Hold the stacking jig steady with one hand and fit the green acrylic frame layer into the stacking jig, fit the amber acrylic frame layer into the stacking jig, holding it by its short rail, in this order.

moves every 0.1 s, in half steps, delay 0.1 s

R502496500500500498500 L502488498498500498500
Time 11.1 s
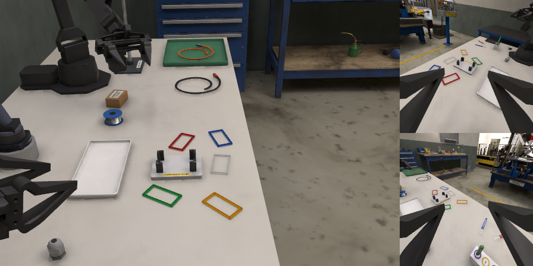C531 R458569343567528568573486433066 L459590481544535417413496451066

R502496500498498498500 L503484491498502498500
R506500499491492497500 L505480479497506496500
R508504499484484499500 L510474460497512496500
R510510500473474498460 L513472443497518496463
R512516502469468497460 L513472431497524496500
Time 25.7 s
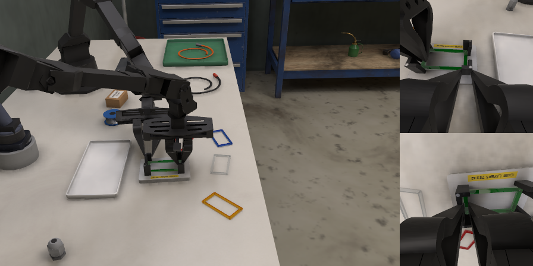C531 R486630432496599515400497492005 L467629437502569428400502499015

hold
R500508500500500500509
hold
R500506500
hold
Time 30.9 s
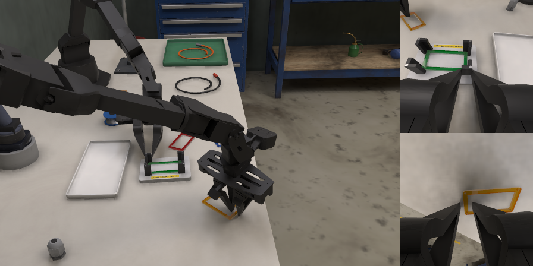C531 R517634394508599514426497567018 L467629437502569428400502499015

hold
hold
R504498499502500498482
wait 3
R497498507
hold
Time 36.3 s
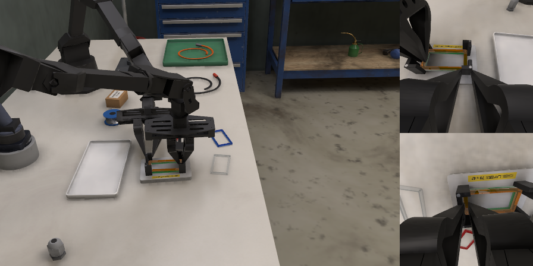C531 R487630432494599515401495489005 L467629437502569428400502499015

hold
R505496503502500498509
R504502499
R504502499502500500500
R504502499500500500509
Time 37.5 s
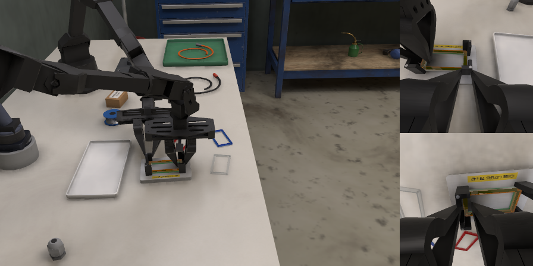C531 R487631432493599515401495490013 L467629437502569428400502499015

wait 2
R507456507505500495500 L501484492
R508418511509500492500 L505484491497500496500
R507386507511500490500
R506360499 L505486491497500496524
R499356482
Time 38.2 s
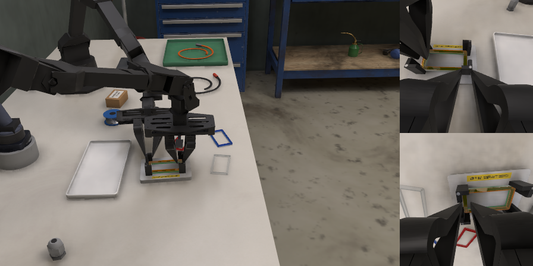C531 R487627431493599514401495489012 L467629437503569428400502499015

R488368463
R477384445
R469400434 L503480493
R462414427 L505456505495500495500
R459424426506500497500 L504430524493500495500
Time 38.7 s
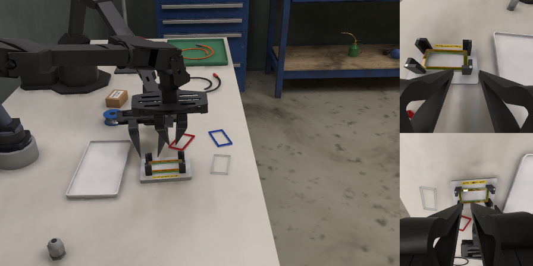C531 R483611423495599516401497489012 L467629437503570428400503499039

R461436433 L500404549
R466446443504500497500 L497378567
R473456458 L489376579
R481462469 L481388582
R489466482 L478404577
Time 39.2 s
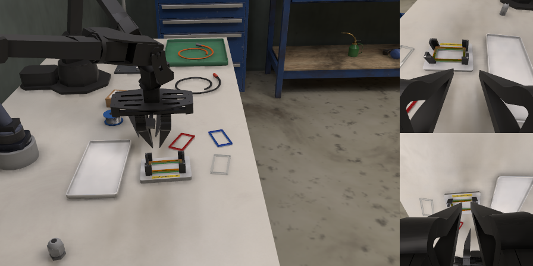C531 R476605412494599516401496489012 L465619448502569428400502499039

R494468489 L476420565
L481434548
L487444533
L493454519
hold
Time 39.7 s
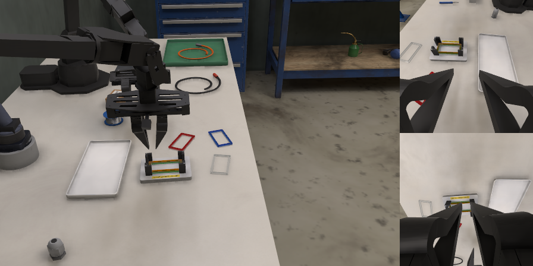C531 R474605411494599516401495489012 L461612458503569428400502499039

hold
hold
hold
L502462500
hold
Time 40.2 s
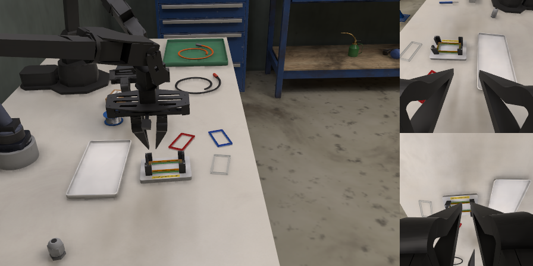C531 R474605411494599516401495489012 L461612459503569428400502499039

hold
hold
hold
hold
hold
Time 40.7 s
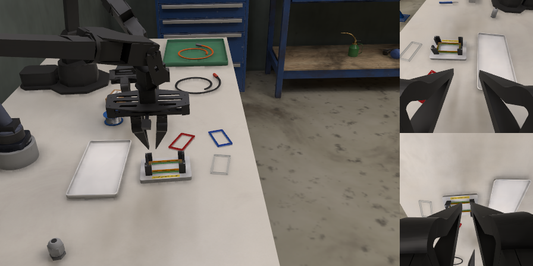C531 R474605410494599515401495489012 L461612459503569428400502499039

done
